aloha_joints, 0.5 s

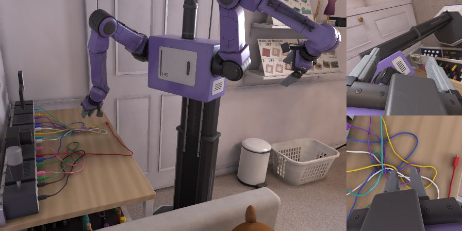R joints 122 -4 -20 136 -115 -28 -139, 259 -467 104, -7 -63 -78, -99 12 -1, 25. L joints 157 -6 -90 124 30 -119 63, 34 438 455, -48 -56 -67, 69 24 -69, 94. Torso joints 837. Base. Camera 1177 722 675, -77 -53 -36, -59 81 5
[2.737, -0.097, -1.566, 2.168, 0.530, -2.071, 1.101, 1.00, 2.123, -0.076, -0.346, 2.378, -2.002, -0.481, -2.427, 0.26, 0.837, 0.000, 0.000, 0.000]

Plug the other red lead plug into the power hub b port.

[2.737, -0.099, -1.566, 2.169, 0.531, -2.072, 1.101, 1.00, 1.999, 0.094, -0.315, 2.437, -1.951, -0.528, -2.144, 0.26, 0.837, 0.000, 0.000, 0.000]
